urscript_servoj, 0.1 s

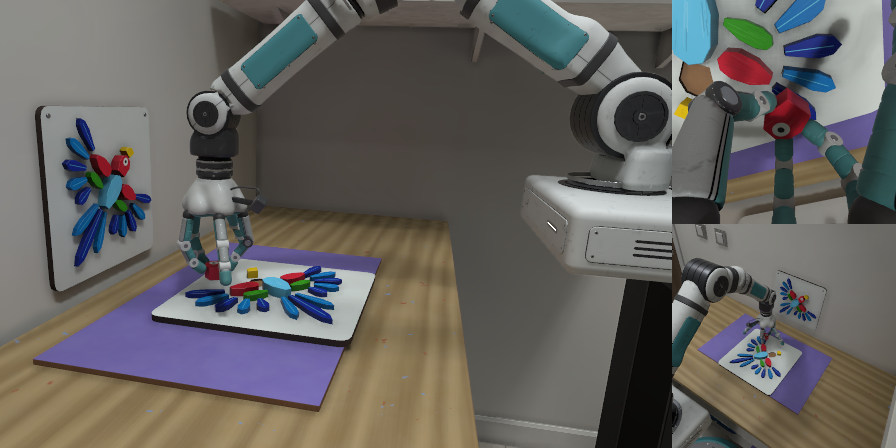R joints -3 48 83 0 49 -10, 680 38 78, 0 0 -100, 97 24 0, 33, tips 0 -24 147, 105 -35 135, 15 20 146, -14 20 147, -109 -35 133. Torso joints 689. Base. Camera 335 817 350, 17 -96 -23, -98 -18 5
servoj([-0.0606, 0.8304, 1.4526, -0.0002, 0.8530, -0.1796])
rq_move(202)
set_thumb([0.000, -0.024, 0.147])
set_index([0.105, -0.035, 0.135])
set_middle([0.015, 0.020, 0.146])
set_ring([-0.014, 0.020, 0.147])
set_little([-0.109, -0.035, 0.133])
set_torso([0.689])
set_base([0.000, 0.000, 0.0000])

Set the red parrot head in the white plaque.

servoj([0.0138, 0.7694, 1.5709, -0.0007, 0.7959, -0.4326])
rq_move(227)
set_thumb([0.000, -0.022, 0.146])
set_middle([0.014, 0.018, 0.146])
set_ring([-0.012, 0.018, 0.146])
set_base([0.000, 0.000, -0.0001])
